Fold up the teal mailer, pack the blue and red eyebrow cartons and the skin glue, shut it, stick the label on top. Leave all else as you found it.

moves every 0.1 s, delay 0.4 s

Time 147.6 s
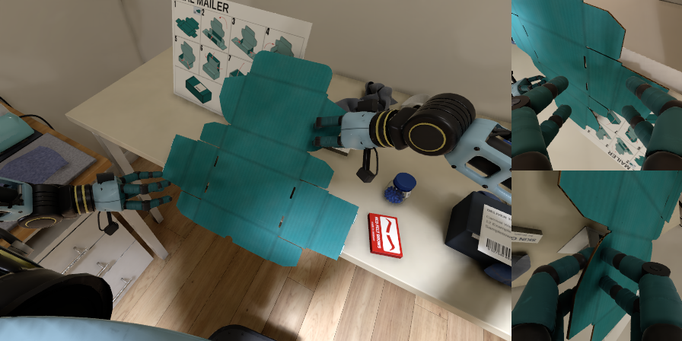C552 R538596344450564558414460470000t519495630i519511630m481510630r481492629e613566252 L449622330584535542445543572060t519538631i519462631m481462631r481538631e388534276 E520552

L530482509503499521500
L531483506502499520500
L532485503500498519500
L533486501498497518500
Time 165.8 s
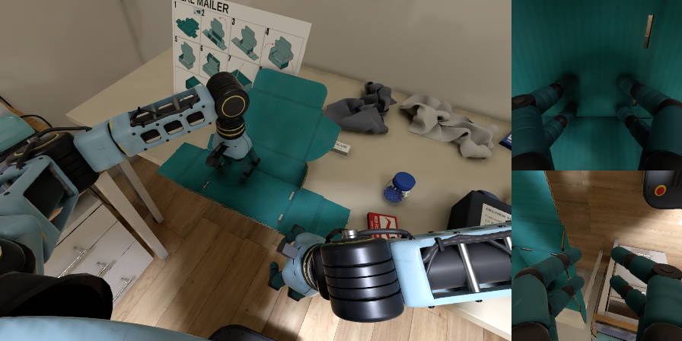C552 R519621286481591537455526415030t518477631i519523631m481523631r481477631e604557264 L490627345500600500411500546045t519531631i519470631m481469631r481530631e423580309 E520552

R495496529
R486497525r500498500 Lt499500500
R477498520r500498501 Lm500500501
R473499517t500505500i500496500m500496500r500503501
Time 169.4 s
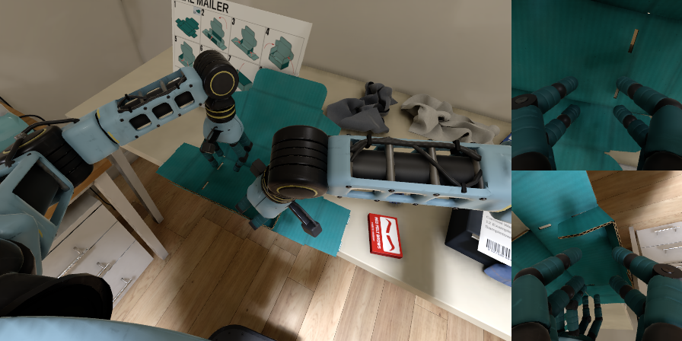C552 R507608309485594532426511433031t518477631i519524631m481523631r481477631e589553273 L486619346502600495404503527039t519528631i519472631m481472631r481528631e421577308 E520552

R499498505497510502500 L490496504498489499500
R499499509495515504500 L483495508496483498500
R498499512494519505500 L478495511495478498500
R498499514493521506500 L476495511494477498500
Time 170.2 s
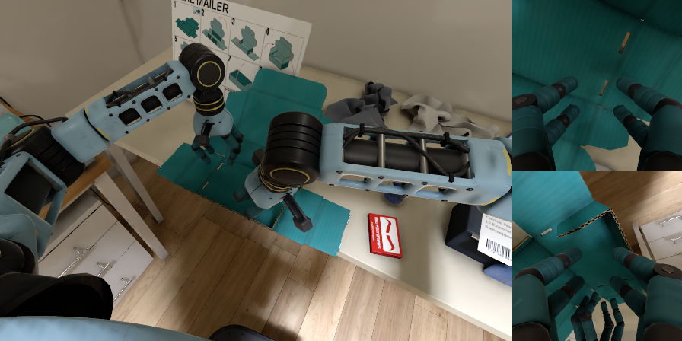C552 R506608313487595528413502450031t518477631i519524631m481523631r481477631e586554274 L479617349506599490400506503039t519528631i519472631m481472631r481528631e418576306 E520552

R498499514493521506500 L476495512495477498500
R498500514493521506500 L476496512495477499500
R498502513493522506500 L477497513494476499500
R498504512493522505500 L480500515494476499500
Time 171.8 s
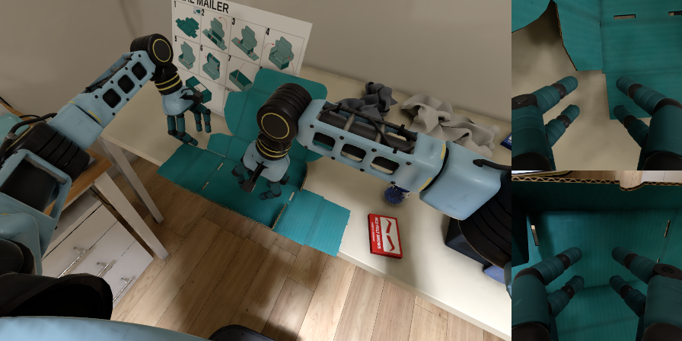C552 R504617325482598509413480545031t518477631i519524631m481523631r481477631e577564276 L463623373530594483451500413039t519528631i519472631m481472631r481528631e423576309 E520552

R501513499
R501513499
R501514498
R500514498
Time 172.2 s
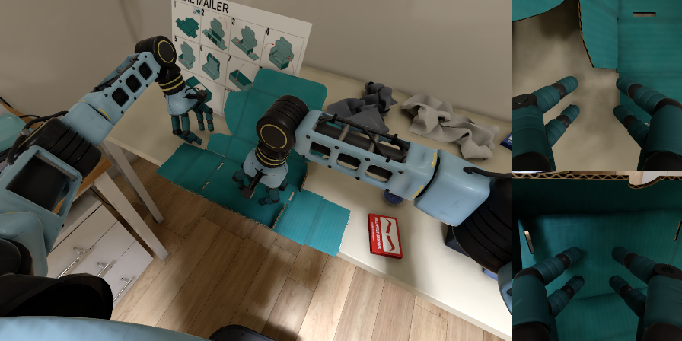C552 R504623325482598509413480546031t518477631i519524631m481523631r481477631e576566275 L463625375530594484453500412039t519528631i519472631m481472631r481528631e425576310 E520552

R500510498
L500500499
Rr500497501
Rt501497501
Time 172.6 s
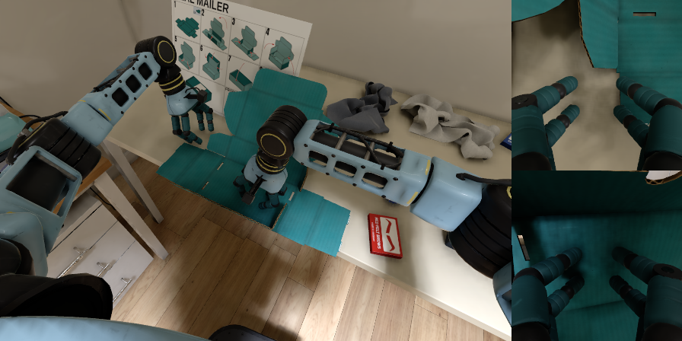C552 R504627326482598509413480546029t518478631i519524631m481523631r481478631e576568275 L463625375530594484453500412039t519528631i519472631m481472631r481528631e425576310 E520552

Rt501496501r500496501
Rt501496502r500495502
Rt501495502 L505499496
L513499490
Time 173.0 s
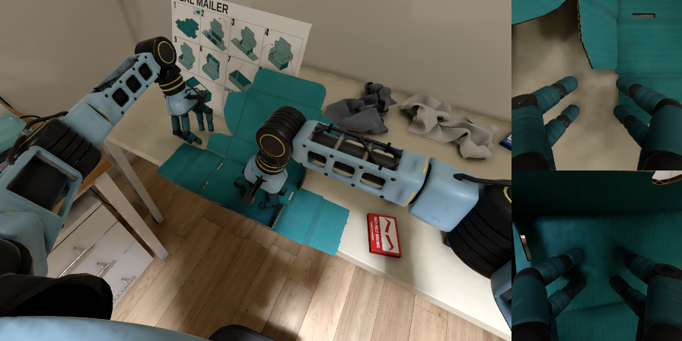C552 R504627326483598509413481545028t518479630i519524631m481523631r481479630e575568276 L463625375530594484453500412039t519528631i519472631m481472631r481528631e425576311 E520552

Rt501495502r500494502 L519500484
R499509499501500502500t501494503r500494503 L521500480
L515500477
Rr500494503 L504499475e479503488
L494498474
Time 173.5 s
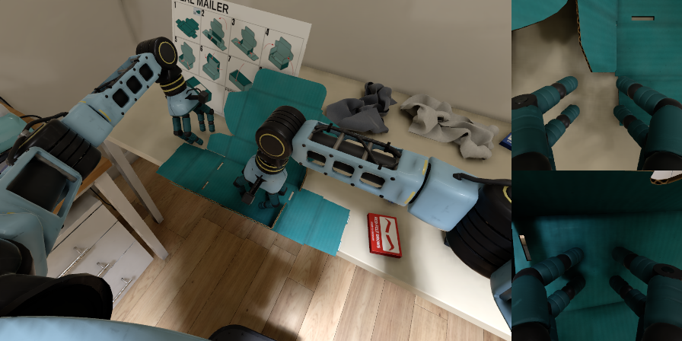C552 R504627326483598509413481545029t518479630i519524631m481523631r481479630e575568276 L466625373530594484453500412039t519528631i519472631m481472631r481528631e424577310 E520552

Rt501493502r500493502 L489495473
L492492472
L499489472499500500500
Rt501493502r500493502 L508490473
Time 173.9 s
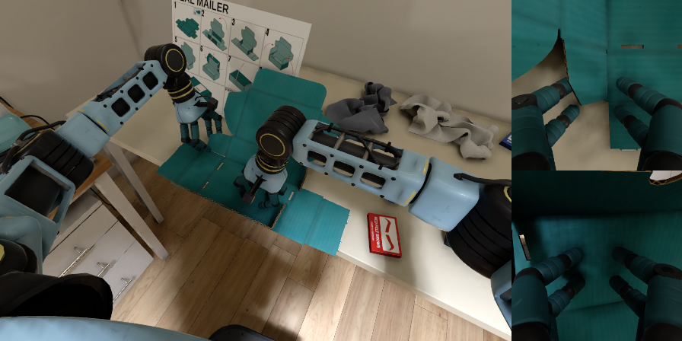C552 R504626326482598509413480545029t518478631i519524631m481523631r481479631e575568276 L470624366530594485454500411040t519528631i519471631m481472631r481528631e417579306 E520552

R500510499r500493502 L516492477i500503500
L523496482i500504500
Rt501493502r500492502 L528500488
L529504494
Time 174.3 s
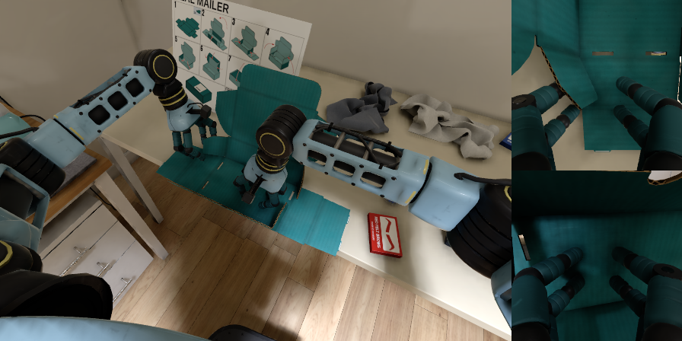C552 R504626326483598509413480545030t518478631i519524631m481523631r481478631e575568276 L468622357530594485454501411042t519528631i519470631m481472631r481528631e410578301 E520552

L528507498i500502500
Rt501492502 L522507501
hold
L496499500i500499500
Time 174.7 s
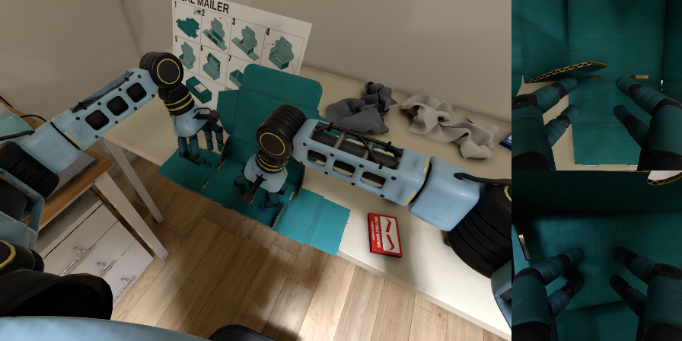C552 R504626326482598509413480545030t518478631i519524631m481523631r481478631e575568276 L476621351530594484454500411039t519528631i519473631m481472631r481528631e412580302 E520552

L476493500i500498500
L458491505i500497500
L447492514i500497500
Rr500491502 L450485511502500499500t500496499i500505499m500506499r500494499
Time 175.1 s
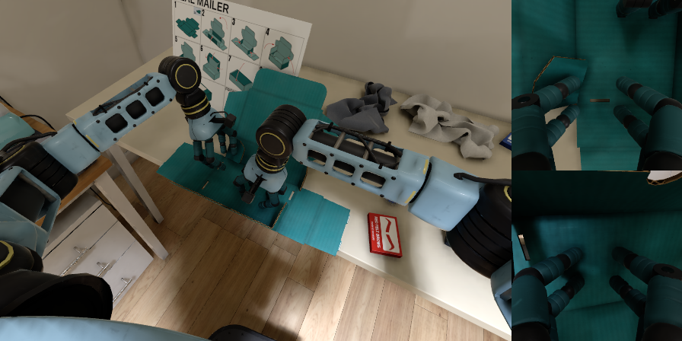C552 R504626326482598509413480545030t518477631i519524631m481523631r481477631e575568276 L482623351530594484454500411037t519528631i519475631m481472631r481528631e415581303 E520552

L462469497505500498500t500485496i500523493m500522493r500478493
L472462476508500496500t500496500i500504500m500504500r500496500
L476469459509500496500t500491498i500514496m500515496r500485496
L476485447509500495500t500505502i500492503m500493503r500508503
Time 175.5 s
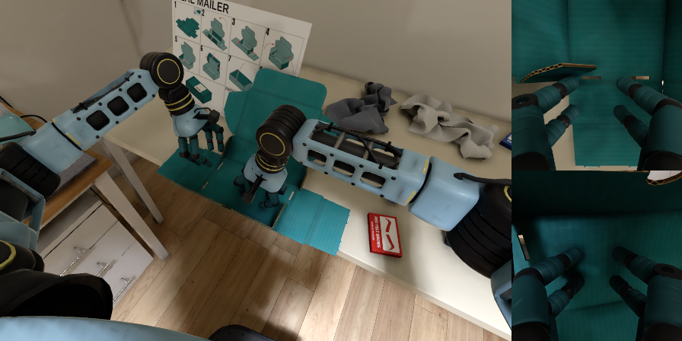C552 R504626326482598509413480545030t518477631i519524631m481523631r481477631e575568276 L468620354531594484454500411039t519528631i519473631m481472631r481528631e408577300 E520552

L476501440508501495500m500493502r500507502e461390440
L476510437508501495500e481383439
L474514436508500494500i500495501
L478525451507499495500
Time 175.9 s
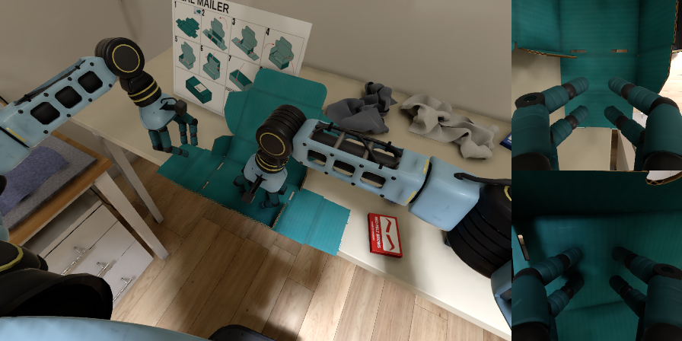C552 R504626326482598509413480545031t518477631i519524631m481523631r481477631e575568276 L458610346535594494455511412015t519517629i519487628m481486629r481514628e391562286 E520552

Rt502492503r500492503 L490541478
L503543504
L512528520
Rr500491502 L517509525
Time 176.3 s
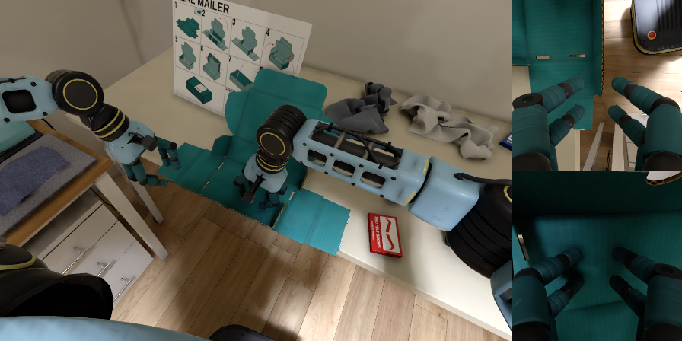C552 R504626326482598509413480545030t518477631i519524631m481523631r481477631e575568276 L450613326540592504454523414029t519523631i519478631m481478631r481522631e387529267 E520552

L521498523
L524496516
Rt502492501 L528496507
L530497498
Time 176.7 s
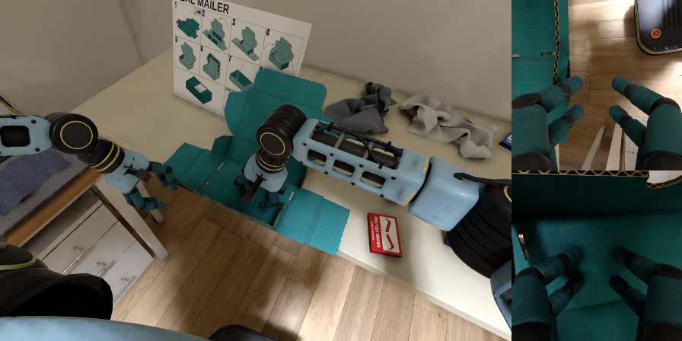C552 R504626326482598509413480545031t519477632i519524631m481523631r481477632e576568276 L450625326542591505455526415030t519523631i519478631m481477631r481523631e386537273 E520552

L530498490i500498500
L529499486t500495500i500504500m500505500r500495500
L527500484
Rt501492501 L523501486t500495500i500499500m500505500
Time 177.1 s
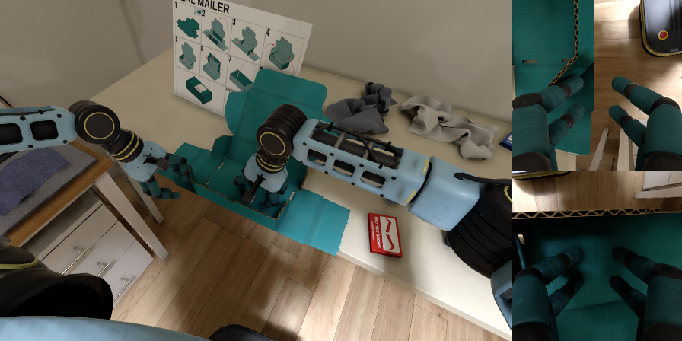C552 R504626326482598509413480545031t519477632i519524631m481523631r481477632e576568276 L458623331541591505455525414029t519523631i519478631m481477631r481523631e387546278 E520552

L518502491t500495500m500505500r500495500
Rt501492502 L513502497t500495498i500509497m500508497r500492497
L509502501t500487494i500524491m500519491r500480491
Rt500492502 Lt500487494i500525491m500519491r500480491
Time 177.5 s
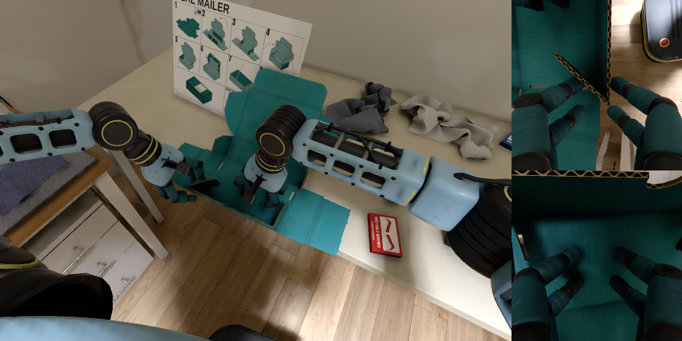C552 R504626326483598510413480545031t519477631i519524631m481523631r481477631e576568276 L468623327541591506455526414022t519519631i519480631m481481631r481519631e387551280 E520552

L504501502t500488495i500519492m500517491r500479490
Lt500490496r500479489
Lt500489495i500516492m500512493r500478488
Rr500492501 Lt500495498i500508497m500506497r500488495
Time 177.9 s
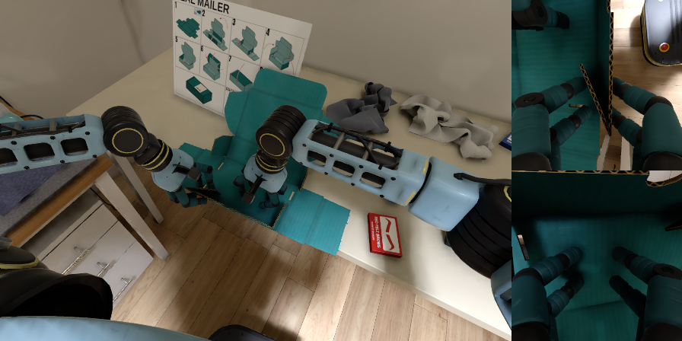C552 R504626326483598510413480545031t519477631i519524631m481523631r481477631e576568276 L472624326541591506455525414005t519511628i519490628m481494626r481511628e388556281 E520552

Lt500501500i500501500m500500499r500501500
Rt500493502 Lt500503500i500498500m500498500r500502500
Rr500492502 Lt500504500i500496500m500496500r500504500
Lt500507501i500492501m500489503r500506501
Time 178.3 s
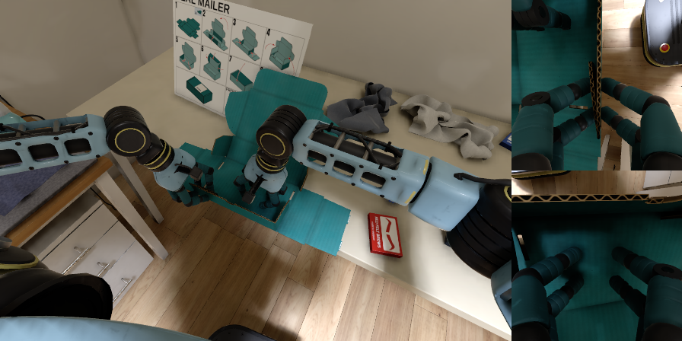C552 R504626327483598510413480545031t519477631i519524631m481523631r481477631e576568276 L472624326541591506455525414003t519510628i519490628m481496626r481510628e388556282 E520552

Lt500510502i500489502m500487504r500508501
Lt500510503i500489503m500488504r500509502
Lt500505502i500490502m500492503r500505502
L500499499t500501501i500493502m500495502r500502501
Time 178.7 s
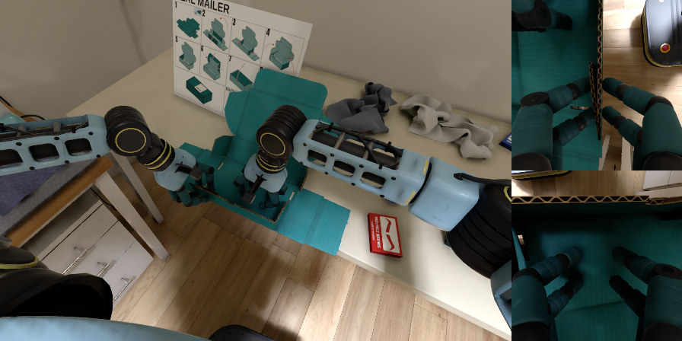C552 R504626326482598509413480545031t519477631i519524631m481523631r481477631e576568276 L472624326541591506455526414011t519514628i519487628m481493626r481515629e388556282 E520552

L499496498t500499500m500496501
L497484496i500501500
L493465493i500504499
Rt500492503 L493460492
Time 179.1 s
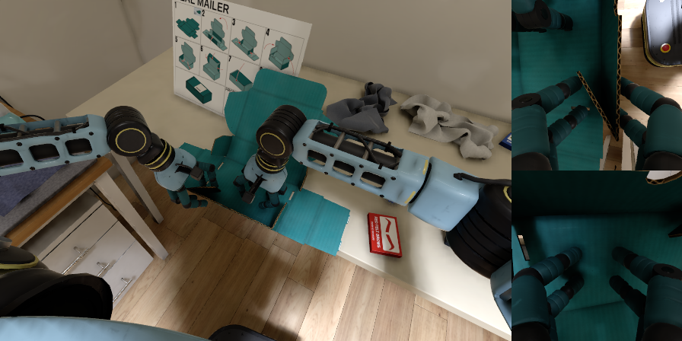C552 R504626326482598509413480545031t519477631i519524631m481523631r481477631e575568276 L472624326541591506455526414033t519524631i519475631m481480630r481523631e388556282 E520552

L495471495
Li500502500
L500496500
Rt500492502r500492502
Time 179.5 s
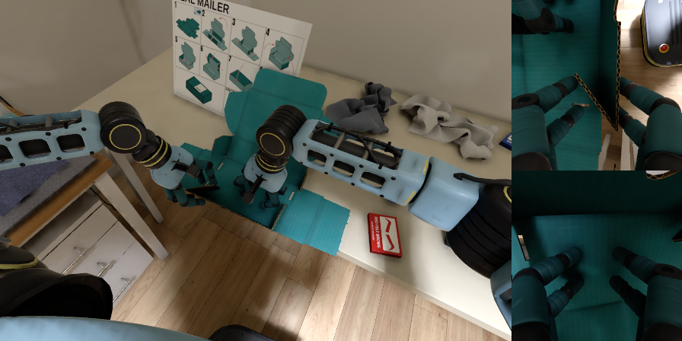C552 R504626326482598509413480545031t519477631i519524631m481523631r481477631e575568276 L471617325541591506455526414033t519524631i519474631m481477631r481523631e387548279 E520552

hold
hold
hold
L501501500
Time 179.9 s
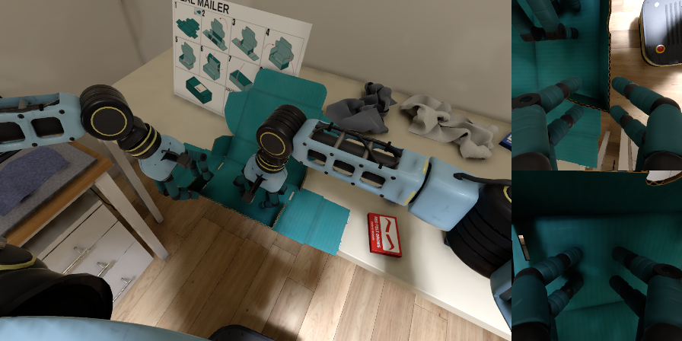C552 R504626326482598509413480545031t519477631i519524631m481523631r481477631e575568276 L470612324541591506455526414030t519523631i519477631m481477631r481523631e387545278 E520552

L502501501
hold
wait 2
L495495503501508499500t500506500i500494500m500494500r500506500
Rr500493502 L489490506502516498500t500510500i500490500m500490500r500512500
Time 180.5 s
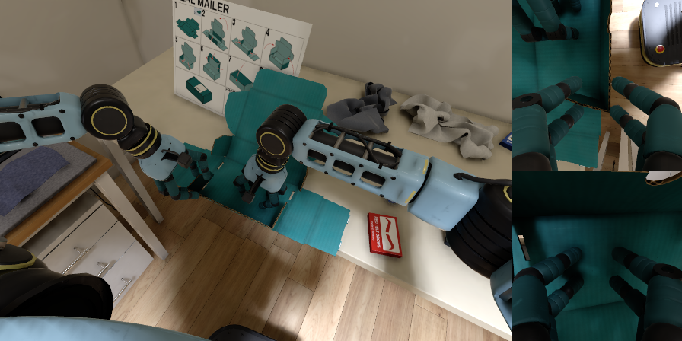C552 R504626326482598509413480545031t519477631i519524631m481523631r481477631e575568276 L470612324541591506455526414030t519523631i519477631m481477631r481523631e387546278 E520552

L484487509502522498500
L482488511502524497500r500506500
L481492513502524498500r500501500
L481495513502524498500
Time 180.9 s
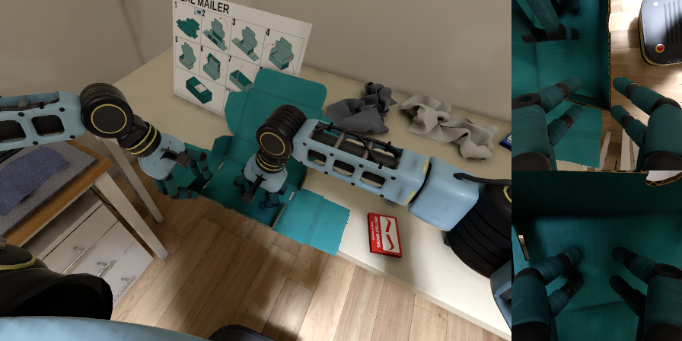C552 R504626326482598509413480545031t519477631i519524631m481523631r481477631e575568276 L468611325542591503449527418040t519529631i519472631m481473631r481528631e386544277 E520552

L481499514502525498500
L481501514502525498500
Rt500492501 L481504514503525498500
L481505514503524498500
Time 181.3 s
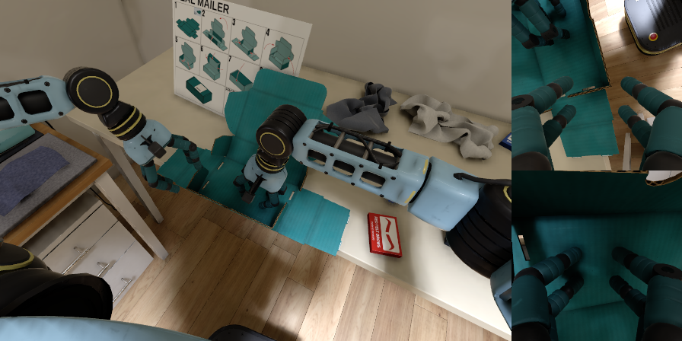C552 R504626326482598509413480545031t519477631i519524631m481523631r481477631e575568276 L462608329544589493429530436049t519533631i519467631m481468631r481534631e386545277 E520552

L481506514503524498500
L481506514502524498500
L481506515502524498500
L482507514503524499500
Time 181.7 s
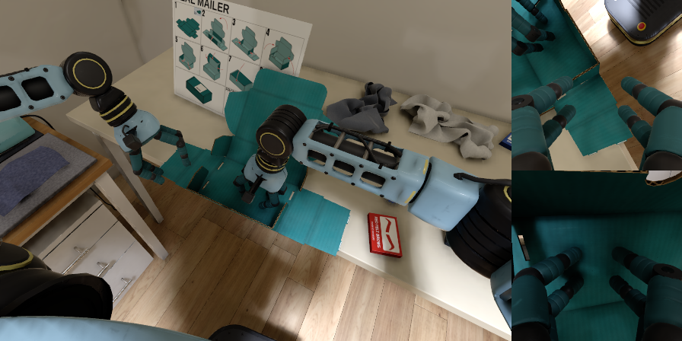C552 R504626326482598509413480545031t519477631i519524631m481523631r481477631e576568276 L455608333544588483415534460050t519533631i519467631m481467631r481533631e388551281 E520552

L482508514503525499500
L483510513503525499500
L484513513503524499500
Rt500493502 L487516511503524499500
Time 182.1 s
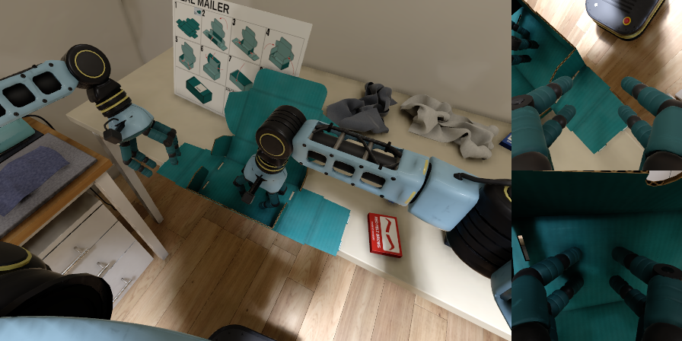C552 R504626326483598510413480545031t519477631i519524631m481523631r481477631e576568276 L448610338541587473409538486050t519533631i519467631m481467631r481533631e391560285 E520552

Rr500494502 L491519508503523499500
L495522505502522499500
L498523503502515499500
L500525501501508500500
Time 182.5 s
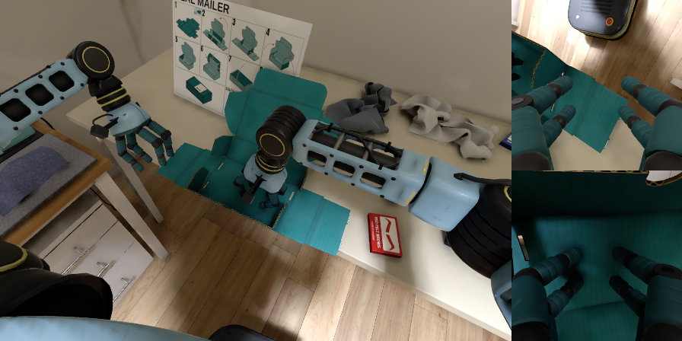C552 R504626326483598510413480545031t519477631i519524631m481523631r481477631e576568276 L442614342534588465410540514050t519533631i519467631m481467631r481533631e395568290 E520552

L501525500
Rr500494503 L503524498
L512517493
L520507490502500500500
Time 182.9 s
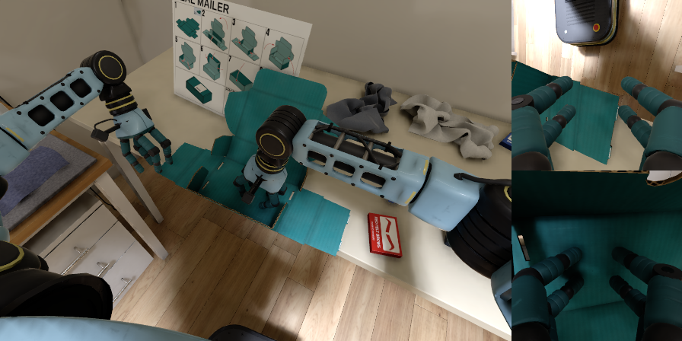C552 R504626326483598510413480545031t519477631i519524631m481523631r481477631e576568276 L441622343528588461415542532050t519533631i519467631m481467631r481533631e399572293 E520552

Rt500492502 L519491490506500497500
L514477494512500494500
L512468498516500492500r500498500
L514464502517500491500
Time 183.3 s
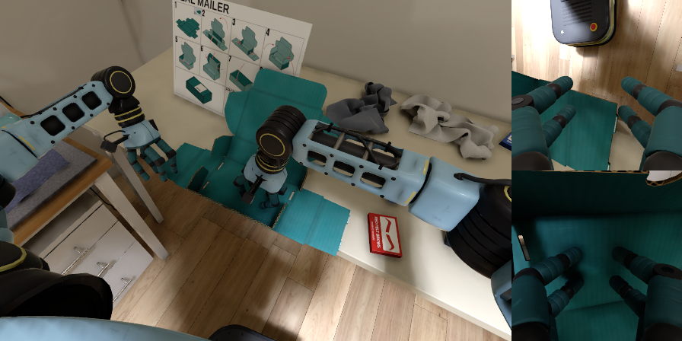C552 R504626326483598510413480545030t519477631i519524631m481523631r481477631e576568276 L444628342527588461415541533050t519533631i519467631m481467631r481534631e400575293 E520552

L519463504512500493500r500497500
L524464505
Rr500494502 L529466504
L533469502
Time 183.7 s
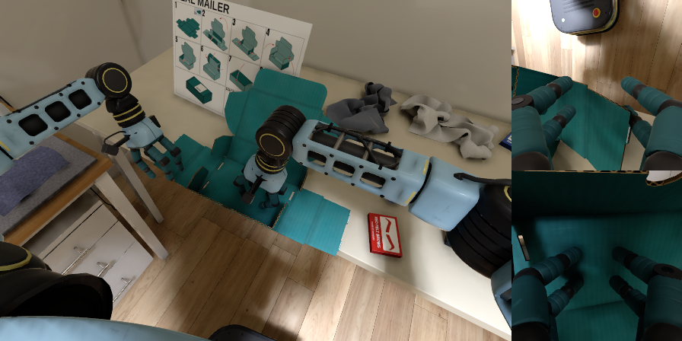C552 R504626326483598510413480545031t519477631i519524631m481523631r481477631e576568276 L449619341534591476418541540050t519533631i519467631m481467631r481534631e393567288 E520552

L536473500
L538477499r500498499e520512520
L540482498t500499500e522510521
L542487497
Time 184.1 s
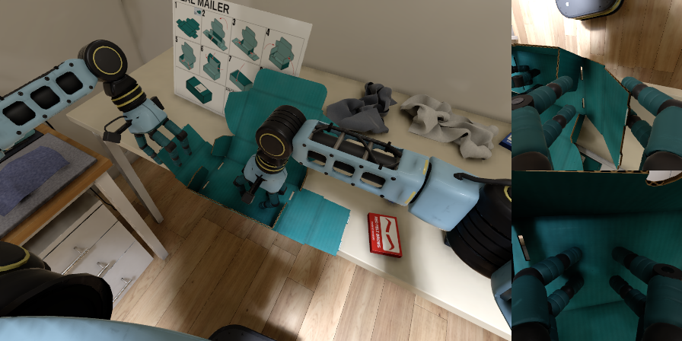C552 R504626326483598510413480545031t519477631i519524631m481523631r481477631e576568276 L458608342537591481419542542050t519534631i519467631m481467631r481533631e395568290 E520552

L542492494r500498500
L537494493
L517490498
L495484506
